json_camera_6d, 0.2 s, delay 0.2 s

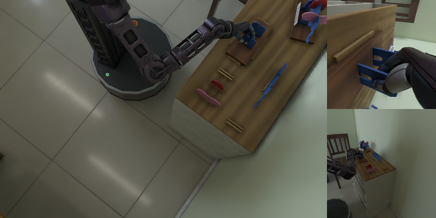R 338 -278 1174, 64 55 54, 53 -82 21, 2, tips 12 31 104, 18 45 105, 4 44 105, -11 43 102, -23 42 92. Base. Camera 1948, 1 -21 -98
{"arm": {"position": [0.338, -0.278, 1.174], "rotation": [-0.556, -0.153, 0.817, 0.530, -0.823, 0.207], "gripper": 0.002, "thumb": [0.012, 0.031, 0.104], "index": [0.018, 0.045, 0.105], "middle": [0.004, 0.044, 0.105], "ring": [-0.011, 0.043, 0.102], "little": [-0.023, 0.042, 0.092]}, "base": [0.000, 0.000, 0.000]}

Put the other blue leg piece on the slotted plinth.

{"arm": {"position": [0.339, -0.280, 1.176], "rotation": [-0.574, -0.118, 0.810, 0.528, -0.810, 0.256], "gripper": 0.000, "thumb": [0.013, 0.033, 0.104], "index": [0.017, 0.043, 0.105], "middle": [0.004, 0.044, 0.105], "ring": [-0.011, 0.043, 0.102], "little": [-0.023, 0.042, 0.092]}, "base": [0.000, 0.000, 0.000]}
